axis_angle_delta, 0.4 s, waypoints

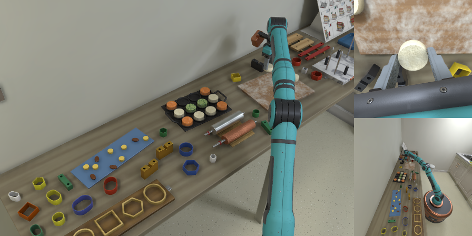R 426 -899 99, 0 0 -100, 28 96 0, 49. Camera 79 742 1181, 35 -65 -67, -88 -48 0

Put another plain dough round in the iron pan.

position: 10.6 12.9 0.0; rotation: -0.01 0.00 -1.00 23.7; gripper: 4.7
